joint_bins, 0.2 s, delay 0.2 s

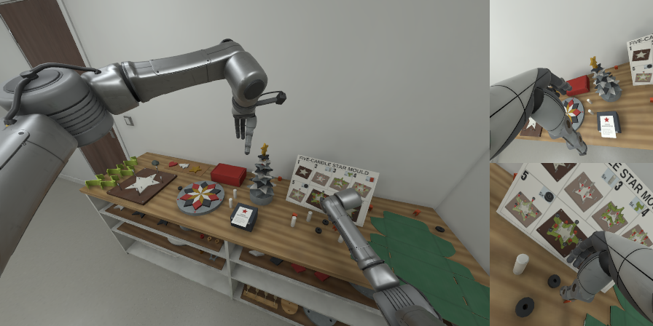R joints 22 30 -4 81 10 -71 37, 685 -508 87, 0 0 -100, 87 -50 0, 49, tips 13 18 134, 25 83 135, 7 83 136, -11 84 131. L joints 108 32 -71 76 -105 86 -114, 659 -71 521, 0 0 -100, -100 0 0, 104, tips 9 10 133, 25 -112 135, 6 -113 135, -11 -113 131. Torso joints 877. Base. Head -6 31. Camera 147 -11 758, 85 -8 -53, -10 -100 0

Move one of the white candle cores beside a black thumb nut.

112 134 138 156 139 116 121 113 128 129 128 128 128 128 128 128 128 128 128 128 128 128 128 128 128 128 128 255 128 128 128 128 128 128 128 128 128 128 128 128 128 128 128 128 128 128
